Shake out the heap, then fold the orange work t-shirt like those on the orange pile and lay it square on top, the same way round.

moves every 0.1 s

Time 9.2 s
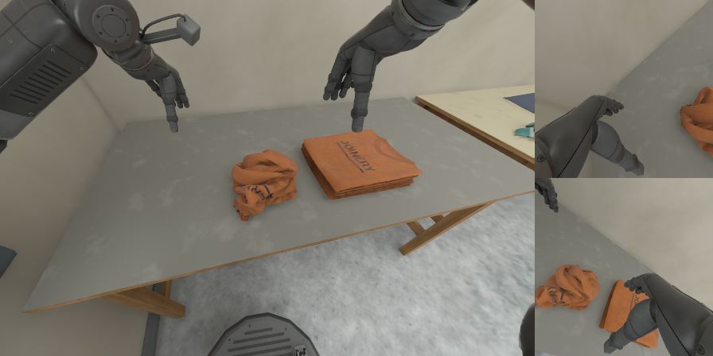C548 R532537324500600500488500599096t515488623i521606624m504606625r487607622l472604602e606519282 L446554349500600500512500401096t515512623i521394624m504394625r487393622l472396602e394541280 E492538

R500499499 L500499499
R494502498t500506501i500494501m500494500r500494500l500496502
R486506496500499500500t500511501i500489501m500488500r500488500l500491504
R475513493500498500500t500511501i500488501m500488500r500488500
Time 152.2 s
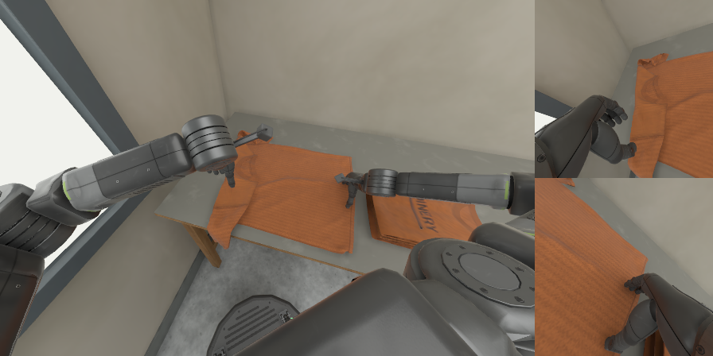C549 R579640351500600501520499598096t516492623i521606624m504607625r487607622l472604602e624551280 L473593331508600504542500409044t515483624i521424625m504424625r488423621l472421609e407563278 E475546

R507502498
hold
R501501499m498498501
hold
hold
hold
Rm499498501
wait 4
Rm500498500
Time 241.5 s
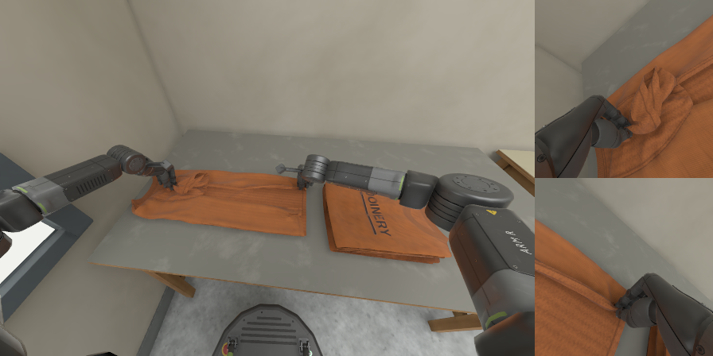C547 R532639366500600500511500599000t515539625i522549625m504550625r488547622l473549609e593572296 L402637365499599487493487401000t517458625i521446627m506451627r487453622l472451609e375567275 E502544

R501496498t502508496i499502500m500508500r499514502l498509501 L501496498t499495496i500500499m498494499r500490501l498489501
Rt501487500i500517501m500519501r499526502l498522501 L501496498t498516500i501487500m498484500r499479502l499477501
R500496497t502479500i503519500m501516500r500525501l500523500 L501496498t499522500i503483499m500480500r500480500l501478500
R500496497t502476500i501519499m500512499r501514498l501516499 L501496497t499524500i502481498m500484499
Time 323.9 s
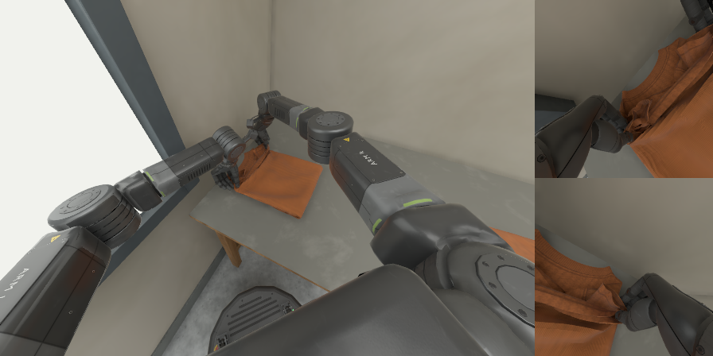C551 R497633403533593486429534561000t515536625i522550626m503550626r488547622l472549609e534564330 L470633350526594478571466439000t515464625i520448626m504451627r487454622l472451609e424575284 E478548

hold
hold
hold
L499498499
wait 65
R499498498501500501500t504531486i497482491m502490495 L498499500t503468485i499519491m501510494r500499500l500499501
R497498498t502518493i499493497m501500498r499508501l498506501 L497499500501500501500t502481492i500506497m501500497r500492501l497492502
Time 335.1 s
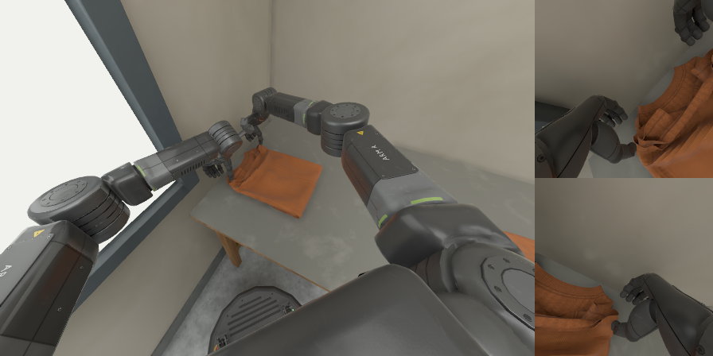C551 R487627406522597499425518564045t515517624i521577625m504577625r488577622l472579609e542560331 L461627355513598488575482436044t515483625i521424625m504424626r487424622l472421609e421570285 E478548

R501500498499499501500t500494500i500506500m500506500r500506500l500505500 L501501499501499500500t500505500i500494500m500494500r500494500l500495500
R502503498498498502500 L502503499501498500500t500506500r500493500l500494500
R503506498497497502500t500495500l500504500 L503506498500496500500m500494500
R503508498496497503500l500502500 L503507498500495500500i500498500
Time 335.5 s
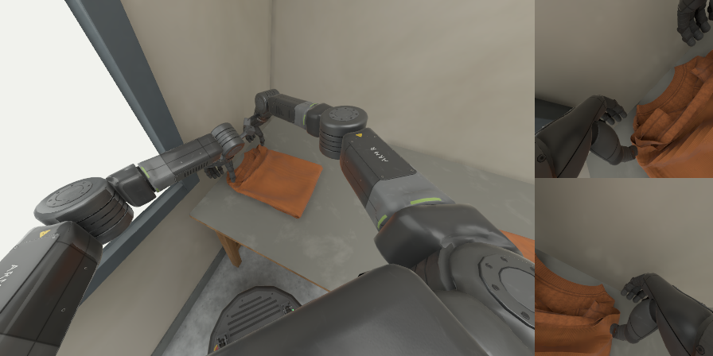C551 R488629406520598497423518561056t515512624i521582625m504582625r488583622l472584609e541561331 L462629355514598489577483439056t515488625i521418625m504418626r487417622l472415609e422571285 E478548

R502509497497497503500 L502509498500496500500l500499500
R502509497l500501500 L501510498
R501509498 L500510498500499500500
R501510498499500500500 L500510499
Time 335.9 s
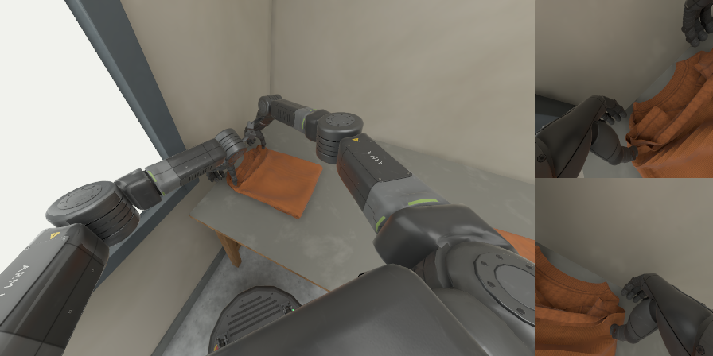C551 R489634405518598495421517559056t515511624i521582625m504582625r488583622l472585609e540565330 L463634355514598489579483441057t515489625i521418625m504417626r487417622l472415609e424573285 E478548

R500510498 L499510499
R500510498 L499510499
R500507498 L500508498
R500504498500500501500 L500505498
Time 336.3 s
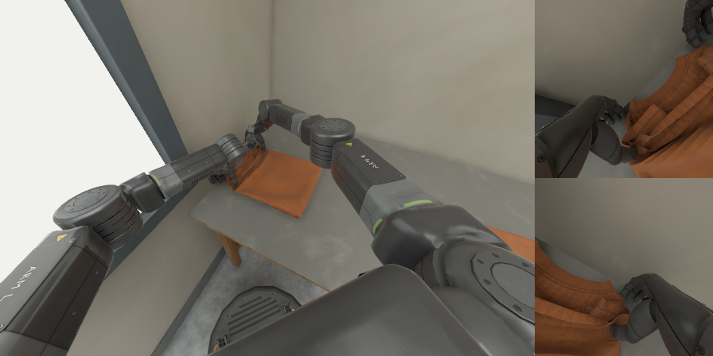C551 R489638405518598494421518559056t515511624i521582625m504582625r488583622l472585609e537568329 L463638355514598489579483441057t515489625i521418625m504417626r487417622l472415609e425576284 E478548

R500501498 L500502499
R500500497500500500500
hold
R500499498
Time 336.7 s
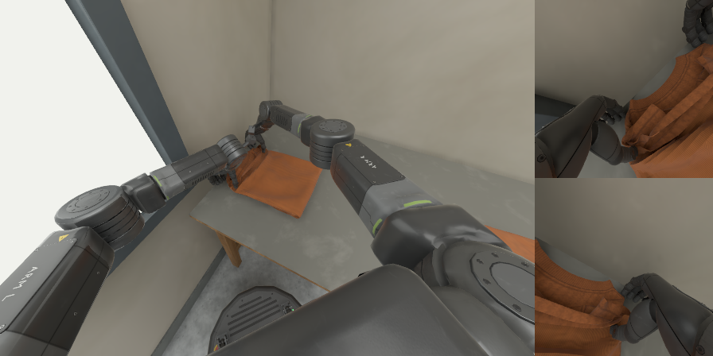C551 R489638405517598494421517559056t515511624i521583625m504582625r488583622l472585609e537568329 L463638355514598490579483441057t515489625i521418625m504417626r487417622l472415609e425576285 E478548

hold
Li500499500
Ri500500501
Lm500500499
Rt500505500i500495500m500495500r500495500l500495500 Lt500495500i500505500m500505500r500505500l500504500
R501500497499500499500 L501500498500500499500
R502500496499500498500t500505500r500495500l500495500 L502500497499500498500m500505500r500505500l500504500
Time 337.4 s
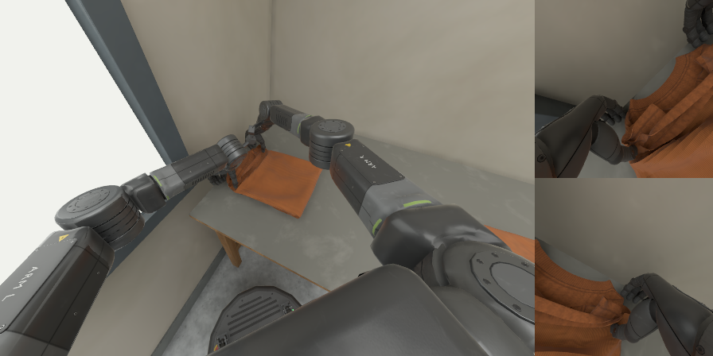C551 R489638405517598494421518559050t515514624i521579625m504579625r488579622l472581609e536568329 L463638355514598490579483441051t515486625i521421625m504421625r487420622l472418609e425576284 E478548

R502500496499500498500t500504500i500495500m500496500r500495500l500495500 Lt500496500i500505500m500505500r500505500l500504500
R503500496499500498500t500504500i500495500m500496500r500495500l500495500 L501500497498500498500t500496500i500505500m500505500r500505500l500504500
R503500496t500504500m500496500r500495500l500495500 L502500497t500496500i500505500m500505500r500505500l500504500
R503500496499500498500t500504500i500495500m500496500r500495500l500495500 L502500497499500498500t500495500i500505500m500505500r500506500l500504500
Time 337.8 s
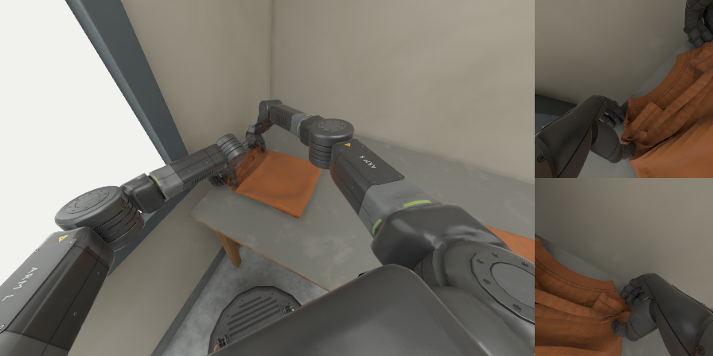C551 R490638405519598492421520558042t515518624i521575625m504574625r488574622l472576609e537568329 L464638354516598488579479442042t515483625i521426625m504426625r487426622l472422609e425576284 E478548

R502500496499500498500t500504500i500495500m500496500r500495500l500495500 L503500497499500498500t500495500i500505500m500505500r500506500l500504500
R502500496499500498500t500505500m500496500r500495500l500495500 L502500497499500498500t500495500i500505500m500505500r500506500l500504500
R502500496499500498500t500505500i500495500m500496500r500495500l500495500 L502500497499500498500t500495500i500505500m500505500r500506500l500504500
R503500496499500498500t501505500i500496500m500496500r500494500l500495500 L502500497499500498500t500494500i500505500m500505500r500506500l500505500
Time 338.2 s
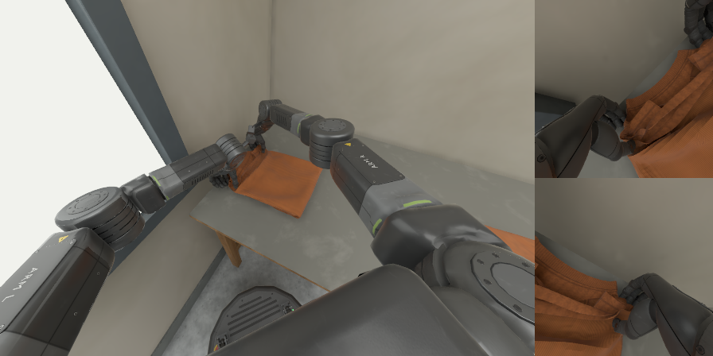C551 R491638404521597491422522558033t514522625i521570625m504570625r488568622l472570609e536568329 L465638354519597486578477442031t515478625i521431625m504432625r487433622l472427609e425577284 E478548

R502501496499500498500t501505500i500496500m500496500r500495500l500495500 L502500497498500498500t500494500i500505500m500505500r500506500l500505500
R502500496499500498500t501506500i500496500m500496500r500494500l500495500 L502500497t500494500i500505500m500505500r500506500l501505500
R502500496499500498500i500496500m500496500r500494500l500495500 L502500498499500499500t500494500i500506500m500505500r500506500l501506500
R503501496499500498500t500506499i500496500m500496500r500494500l500495500 L502500498499500498500t500494500i500506500m500505500r500506500l500506500
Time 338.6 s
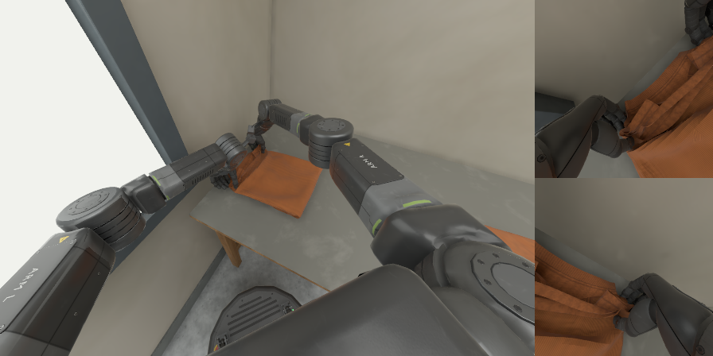C551 R492638403523597490422525558023t515527625i521566625m504565625r488561622l472563609e536568329 L466638353521597485578474442020t515472625i521436626m504439625r487440622l473433609e425577284 E478548

R503501497499500498500t500506499i500495500m500496500r500494500l500495500 L502501497t500493500i500506500m500505500r500506500l500506500
R502501496499500498500t500506499m500496500r500494500l500495500 L502501497499500498500t500492499i500507500m500505500r500506500l500506500
R502501496i500495500m500496500r500494500l500495500 L502501497t500492499i500507499m500505500r500506500l500506500
R503501496499500498500t501505500i500495500m500496500r500494500l500495500 L502501497498500498500t500492499i500508499m500506500r500506499l500506500
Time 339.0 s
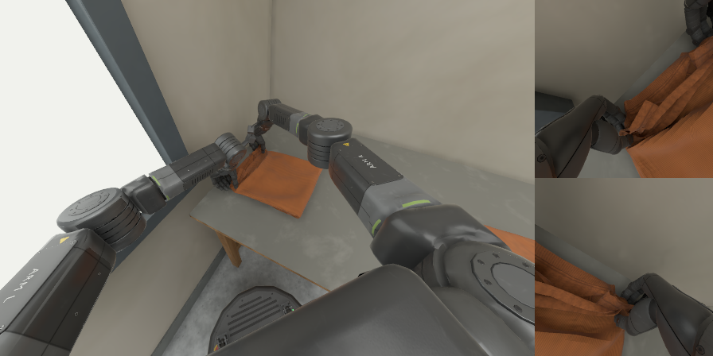C551 R492639402525596488423527557016t514530624i521562625m504560625r488553622l472557609e536568329 L467639353523596483577471443009t515467625i521442626m504444626r487448622l472441610e425578284 E478548

R503501497t501506500i500495500m500495500r500494500l500495500 L502501497t500497499i500508499m500506500r500505499l500506500
R502501497499500499500i500494500m500495500l500495500 Li500503499m500506499l500506500
R502501497499500499500i500493500m500495500l500495500 L501501498m500507499l500506500
Rt500502499i500492499m500495500 Lt502483496i499509497m500503498
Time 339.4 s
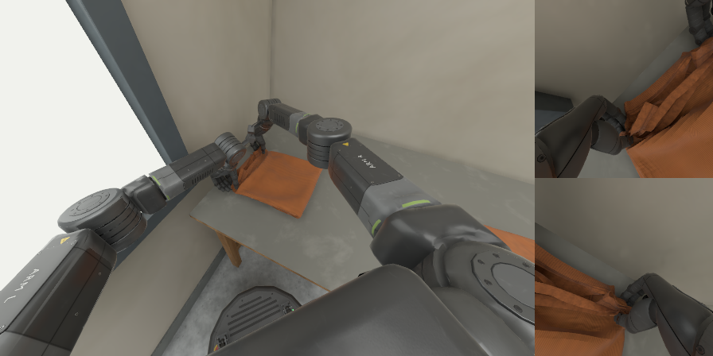C551 R493639402526596487423529557011t515531625i521558627m504556626r488548622l472551609e535568329 L468639352524595482577470443007t514469625i521444626m504450626r487452621l472448610e426578284 E478548

Ri500497499m500494500 Lt503472490i499515494m501505496
Rm500494500 Lt504464485i498520492m501506495
Rm500494499
Rt501513497i500492498m500498498
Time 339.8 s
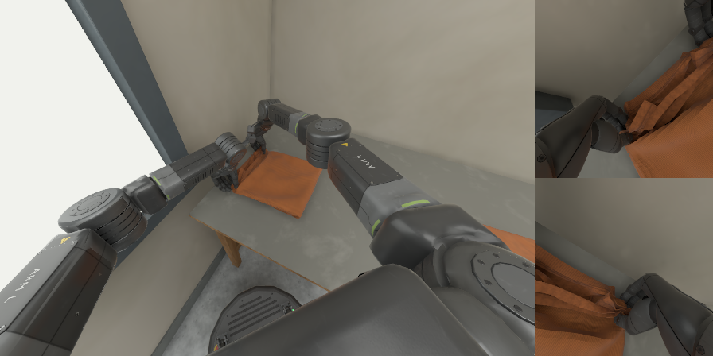C551 R493639402527595487423529557009t515529625i521556626m504550626r488547622l472549609e534568329 L468639352525595482577469443002t515464625i527447626m504448626r487453621l472451610e426578284 E478548

Rt502524493i499486496m501496497 Li493515493
Rt504533487i498481492m501494495 L499500499500501500500
Rt504533486i498481492m501492496 Lm501510495
Ri500480492 L499500499500500500500i495517492
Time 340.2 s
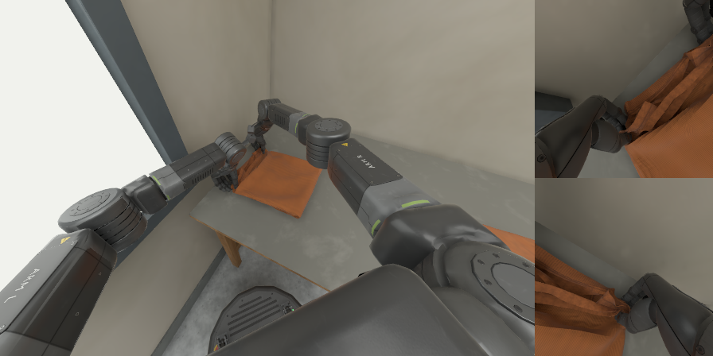C551 R493639402527595487423530557003t515534624i516555626m504550625r488547622l472549609e534568329 L468639352525595481576469443002t514464625i523446626m504448626r487453621l472451610e426578284 E478548

Le500497501
Rt504531487
Rm501492496 Li494516493
Rt504532487i503479492
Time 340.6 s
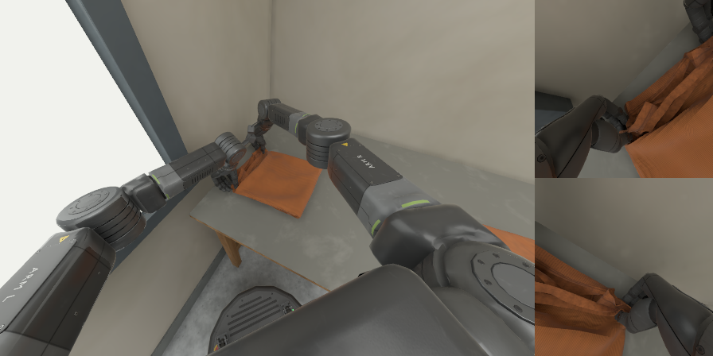C551 R493639402527595487423530557003t515534624i516555626m504549625r488547622l472549609e534568329 L468639352525595482576469443002t514464625i525447626m505448626r487453621l472451610e425577285 E478548

Rt504532486
Ri502479491m500491495 Li499518492
Rt503533486i498478491
hold
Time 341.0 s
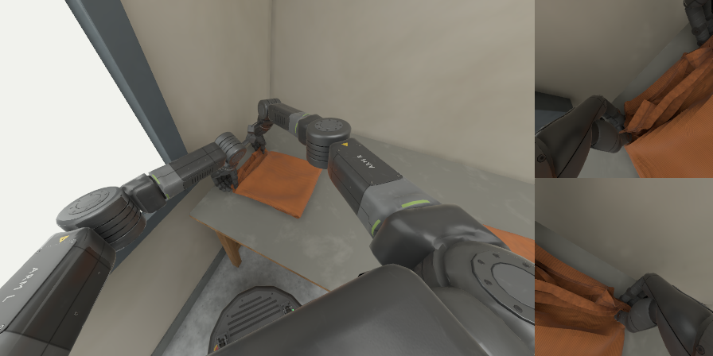C551 R493639402527595487423530557002t516535625i522554627m503549625r488547622l472549609e534568329 L468639352525595482576469443002t514463625i520446626m505448626r487453621l472451610e425577284 E478548

Rm502491496
hold
Rt503534485m503491496
R500500498m503490495
R501497498501500501500i496478491 L500497498501500501500
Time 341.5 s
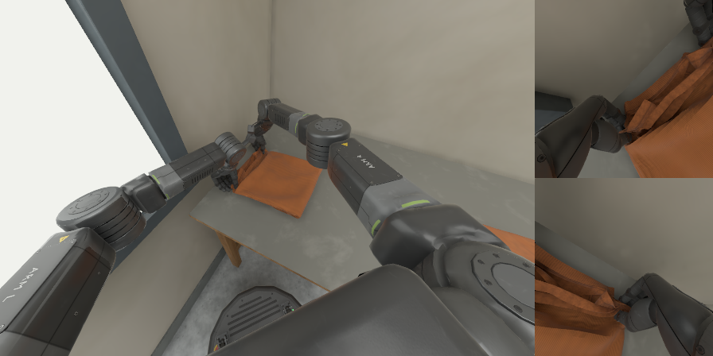C551 R493639402527595487423530557002t517534625i523553627m505549626r488547622l472549609e534567329 L468639352525595482576469443002t514463625i520446626m505448626r487453621l472451610e425577284 E478548

R502494498502500502500 L501494498502501503500
R503490498503500504500 L502489497503501504500
R504486496503500505500 L503486497504501505500
R505484496504500505500 L503484496505501506500
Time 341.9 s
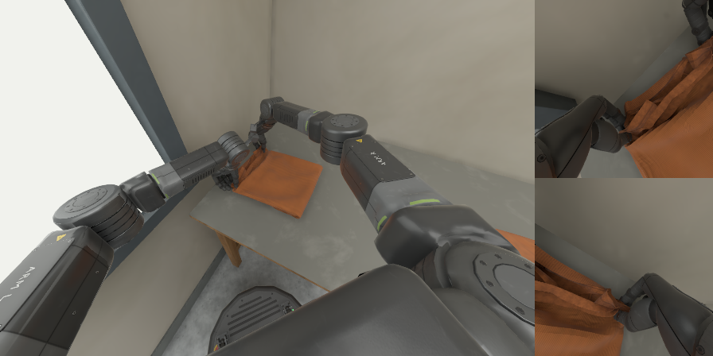C551 R494636401523597490422524558002t517534625i521553626m508549626r488547622l472549609e545565330 L469635351520597485577475441002t514463625i520446626m505448626r487453621l472451610e425575284 E478548

R504484495504500505500e527489502 L504484496505502505500
R504484496503500505500 L504485496505502505500
R505484496503500506500 L504485496505501504500
R505485496503500506500 L505485495505501504500
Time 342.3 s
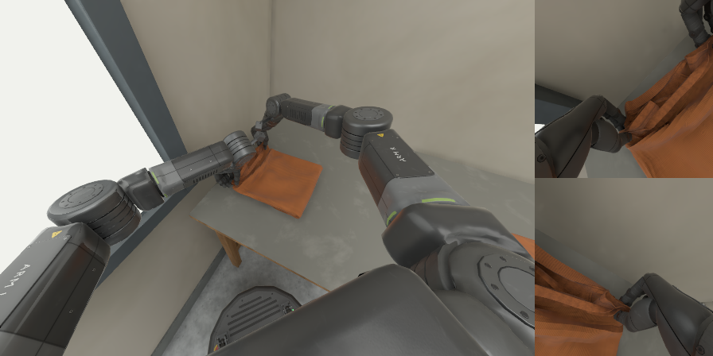C551 R496630400516599494421516559002t517534625i521553626m508549626r488547622l472549609e556561331 L470630350513599491577485438002t514463625i520446626m505448626r487453621l472451610e425573285 E478548

R506485496503500506500 L505485495505502504500
R506485496503500505500 L505486495505502504500
R506486496503500505500 L505487495505502504500
R504488496503500505500 L504489496504501503500
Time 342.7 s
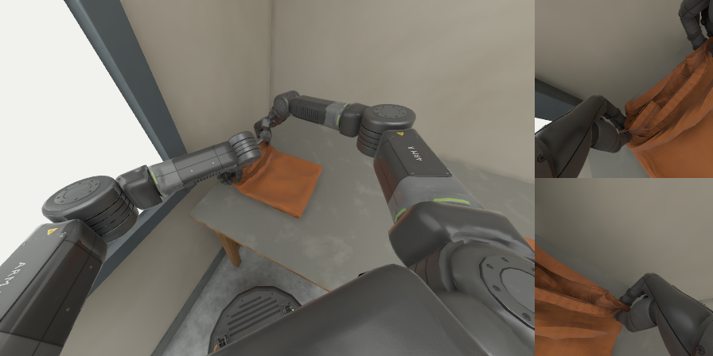C551 R498624399508600499420507559002t517534625i521553626m508549626r488547622l472549609e565559330 L472624349507600498576494436002t514463625i520446626m505448626r487453621l472451610e424571286 E478548

R503491496 L503492497502501502500
L501495498501501501500
R500497499500500501500
R500499499
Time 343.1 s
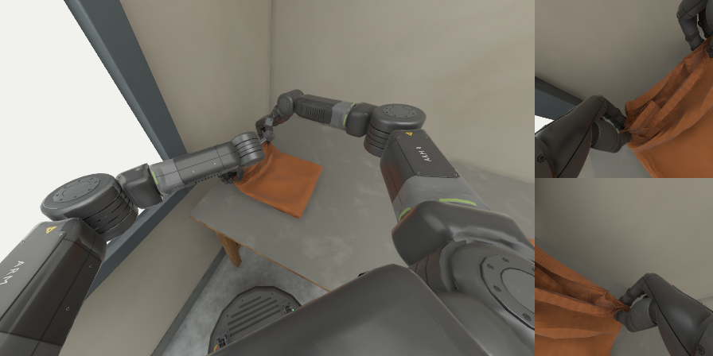C551 R498622399505600500420504559002t517534625i521553626m508549626r488547622l472549609e568559329 L473622349505600500575497434002t514463625i520446626m505448626r487453621l472451610e424570286 E478548

hold
L500499498
hold
hold
L500499498
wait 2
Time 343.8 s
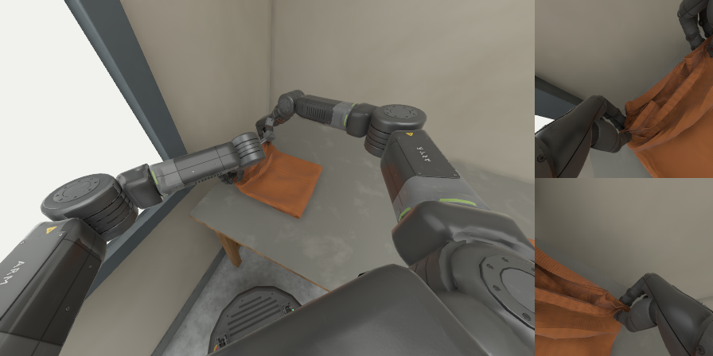C551 R499623399505600500420504560002t517534625i521553626m508549626r488547622l472549609e568559329 L473623348505600500576496435002t514463625i520446626m505448626r487453621l472451610e424570286 E478548

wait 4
R501494498501500500500 L501494498501500500500e501494502
R502488497501500501500 L503489497502500501500
R504481496501499502500 L504482496502501501500
R506477496501499503500 L506478495502502501500
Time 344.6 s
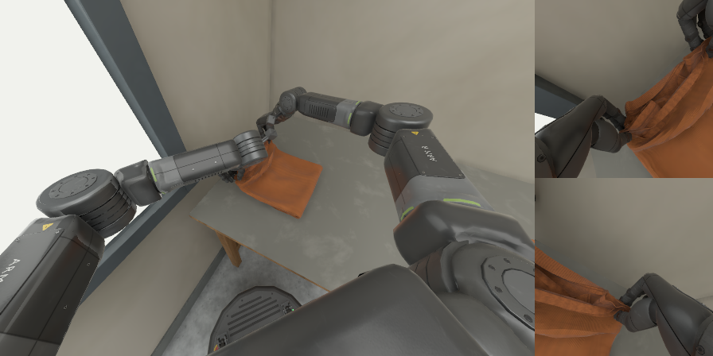C551 R500619398503600501419502559002t517534625i521553626m508549626r488547622l472549609e571557328 L474619348504600502575498434002t514463625i520446626m505448626r487453621l472451610e425567286 E478548

R507475496501499503500e512490497 L506475495503502502500
R506475495501499503500 L506475495503501502500
R506475495501499503500 L506476495503501501500e503481503
R506476495501499503500 L506476495503501501500e503476504
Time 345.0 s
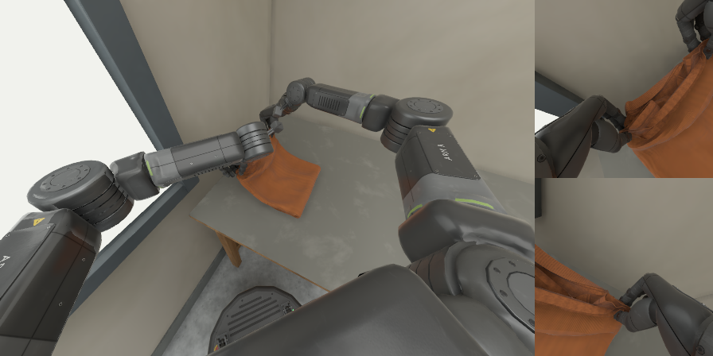C551 R502610397499600503419498558002t517534625i521553626m508549626r488547622l472549609e576554327 L477610347502600506574502433002t514463625i520446626m505448626r487453621l472451610e425562288 E478548

R506475495501499503500 L506475495503502502500e503477503
R506476495501499503500 L506476495502502502500
R505479496 L505480496502501501500
R503485497500499502500 L503486496
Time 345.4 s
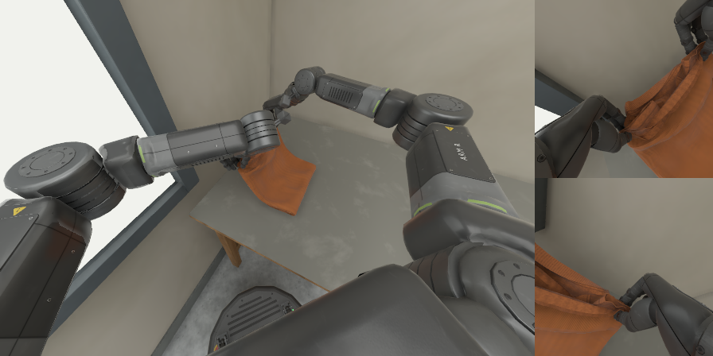C551 R505601396495600504418494557002t517534625i521553626m508549626r488547622l472549609e581551325 L479601345500600509572506431002t514463625i520446626m505448626r487453621l472451610e426554288 E478548

R501492498 L501492497501501500500
hold
hold
L500498499
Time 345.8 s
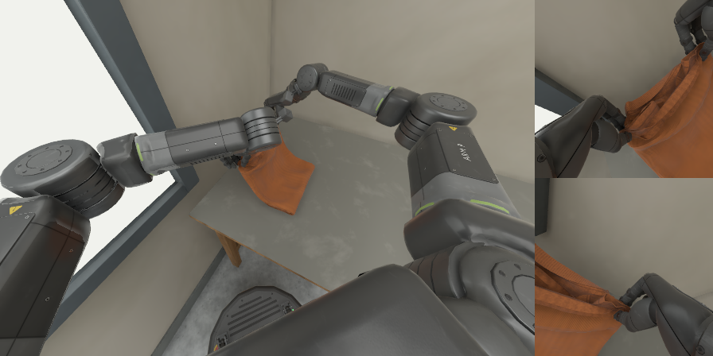C551 R505599396494600504418493557002t517534625i521553626m508549626r488547622l472549609e581551325 L480599345500600510572507431002t514463625i520446626m505448626r487453621l472451610e426554288 E478548

hold
hold
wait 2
R500493498501500500500 L499494498e503493501
R500486498 L500487498501500501500e501485500
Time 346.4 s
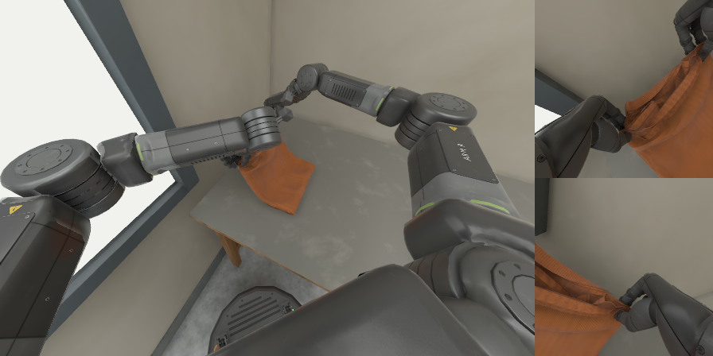C551 R505598395494600504418493557002t517534625i521553626m508549626r488547622l472549609e582551325 L480598345500600510572507431002t514463625i520446626m505448626r487453621l472451610e426553288 E478548

R501478498501500501500 L501479498502501501500e502478500
R501474497501500502500 L502475497502501501500e501479499
R501471498502500502500 L501472497502501501500e502473498
R501471498 L501472497502501501500e502472497
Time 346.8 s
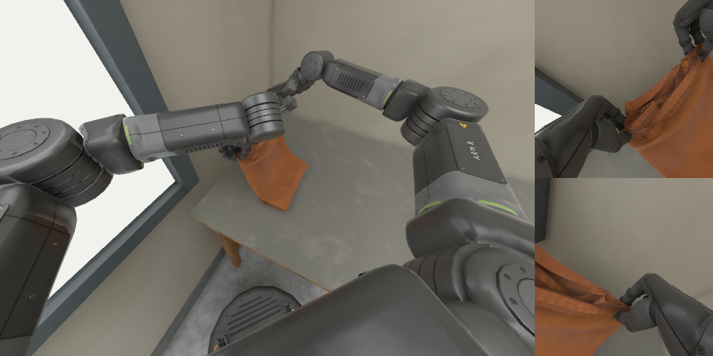C551 R506589395492600506418490557002t517534625i521553626m508549626r488547622l472549609e583548324 L480589345498599512571510430002t514463625i520446626m505448626r487453621l472451610e427543288 E478548

R501471498501500502500 L501471498502501501500e503475497
R501472497501500502500e502497499 L501472498502501501500e503475496
R501472497501500502500e502490498 L501472498502501501500e504474495
R501471497502500502500 L501471497502501501500e503474494
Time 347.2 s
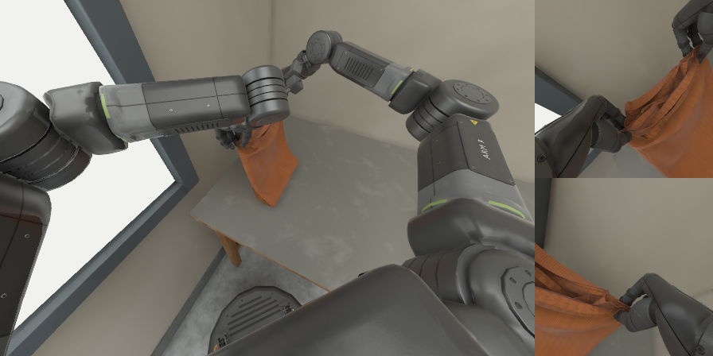C551 R506578395490599507418488556002t517534625i521553626m508549626r488547622l472549609e584544323 L481578344497599515570513429002t514463625i520446626m505448626r487453621l472451610e428532286 E478548

R502470498 L501471497502501501500e503480495
R501472497501500501500 L501471497503501501500e504479494
R501472498501500502500 L501472498e504476492
R501473498501500502500 L501473498502502501500e503478492
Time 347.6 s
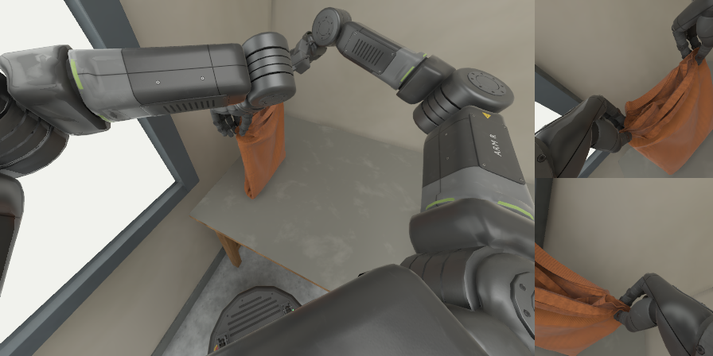C551 R507567395488599509419485556002t517534625i521553626m508549626r488547622l472549609e584540322 L482567344496598518569516429002t514463625i520446626m505448626r487453621l472451610e429523284 E478548

R501476498501500502500 L501477497e502485494
R500482497 L500483497502501500500
R500490498 L499491498501500500500
R499495499501500500500 L499495499
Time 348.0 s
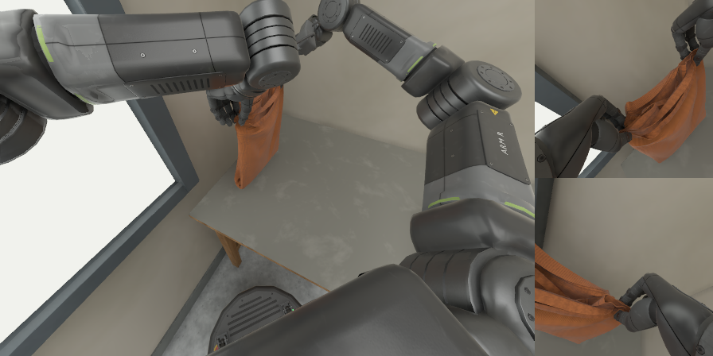C551 R507560394486599509419483556002t517534625i521553626m508549626r488547622l472549609e584538322 L482560344496598520567517428001t514463625i520446626m505448626r487453621l472451610e429519282 E478548

hold
hold
hold
hold
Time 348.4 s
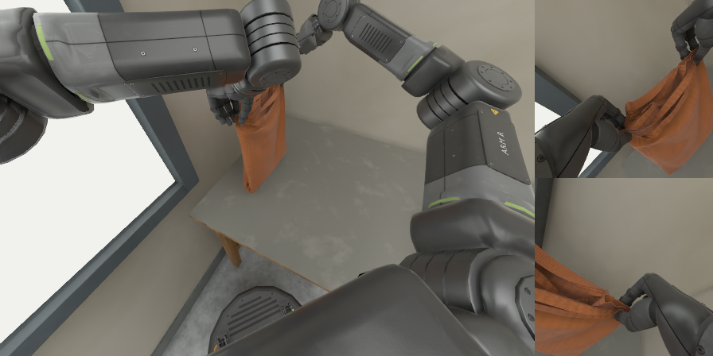C551 R507560394486598510419483556002t517534625i521553626m508549626r488547622l472549609e584538322 L482560344496598520567517428001t514463625i520446626m505448626r487453621l472451610e429519282 E478548

L499499498
hold
hold
hold
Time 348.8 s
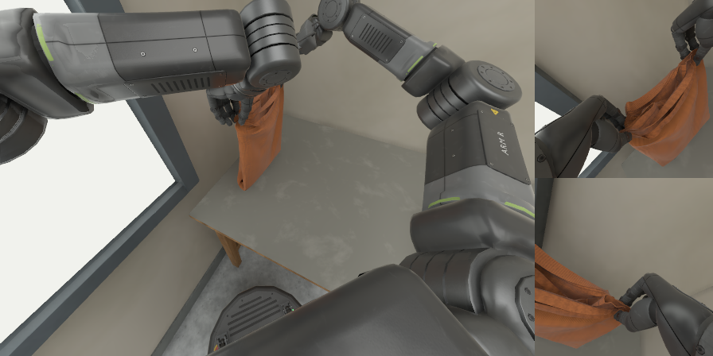C551 R507560395486598510419483556002t517534625i521553626m508549626r488547622l472549609e584538322 L482560344496598520567517428001t514463625i520446626m505448626r487453621l472451610e429519282 E478548

hold
hold
hold
hold
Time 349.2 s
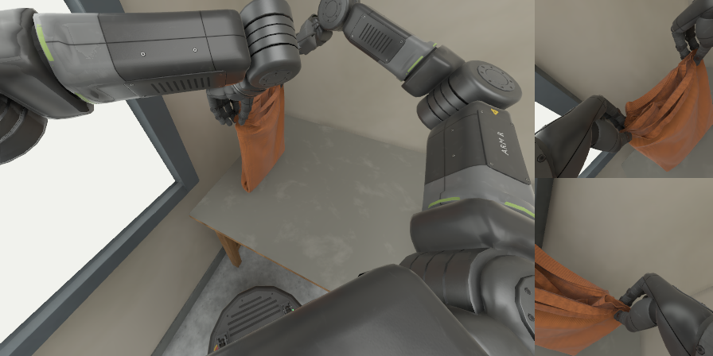C551 R507560395486598510419483556002t517534625i521553626m508549626r488547622l472549609e584538322 L482560344496598520567517428001t514463625i520446626m505448626r487453621l472451610e429519282 E478548

hold
hold
hold
hold
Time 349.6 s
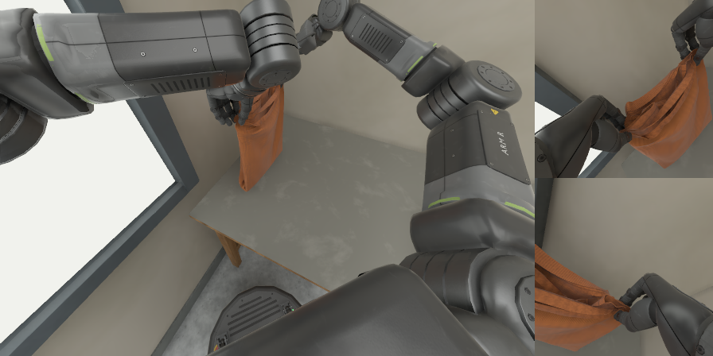C551 R507560395486598510419483556002t517534625i521553626m508549626r488547622l472549609e584538322 L482560344496598520567517428001t514463625i520446626m505448626r487453621l472451610e429519282 E478548

hold
hold
B498498500
B493494500
